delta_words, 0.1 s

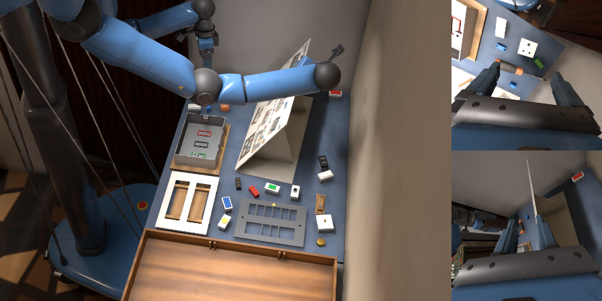R 232 1065 1258, -13 58 81, 83 51 -23, 36. L -71 1234 1494, 0 100 0, -14 0 99, 94. Base. Camera 2214, 0 75 66, 100 0 0

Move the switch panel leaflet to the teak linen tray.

R left 1 up 1 near 1 tipaway 0 L left 1 up 1 tipaway 0 B500500500
